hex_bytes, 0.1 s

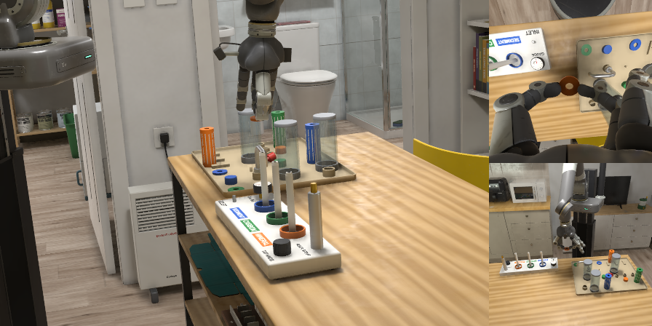R 6 347 1750, -10 99 2, -10 -3 100, 27, tips 0 -28 158, 30 110 169, 0 22 160, -30 100 174. Base. Camera 534, -2 25 97, 100 7 0

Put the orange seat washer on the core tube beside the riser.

7DD6997EF7F47F78B1EAF800800800800800800800800800800800800800800800
